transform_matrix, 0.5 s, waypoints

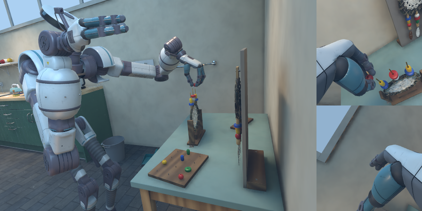R 739 -225 596, 73 68 3, 68 -72 -9, 119, tips 21 -14 152, 30 130 154, 6 130 155. L 679 358 314, 0 0 -100, -99 -17 0, 10, tips 22 -43 153, 34 -72 155, 9 -74 155. Base. Camera 1161 -660 501, -58 77 -25, 81 57 -13
right matrix: 0.037 0.683 0.729 0.739 -0.084 -0.725 0.684 -0.225 0.996 -0.087 0.030 0.596; gripper: 0.119; thumb: 0.021 -0.014 0.152; index: 0.030 0.130 0.154; middle: 0.006 0.130 0.155
left matrix: 0.167 -0.986 0.001 0.679 -0.986 -0.167 -0.002 0.358 0.002 -0.001 -1.000 0.314; gripper: 0.010; thumb: 0.022 -0.043 0.153; index: 0.034 -0.072 0.155; middle: 0.009 -0.074 0.155
base: 0.000 0.000 0.000

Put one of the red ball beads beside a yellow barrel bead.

right matrix: 0.038 0.683 0.729 0.739 -0.084 -0.725 0.684 -0.226 0.996 -0.087 0.030 0.596
left matrix: 0.167 -0.986 0.001 0.679 -0.986 -0.167 -0.001 0.345 0.001 -0.001 -1.000 0.311; gripper: 0.000; thumb: 0.021 -0.053 0.150; index: 0.033 -0.067 0.153; middle: 0.008 -0.068 0.152
